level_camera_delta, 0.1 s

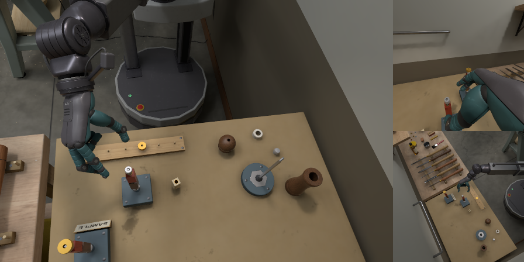R -118 495 185, 57 78 -27, -38 -4 -92, 68, tips 15 6 122, 24 91 122, 6 87 123, -8 31 78, -18 32 70. Base. Camera 1616, 10 89 44, 99 -11 0

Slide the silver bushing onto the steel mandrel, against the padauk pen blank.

R505499500503490516483t500508500i500489501m500489500r500500499l500500500
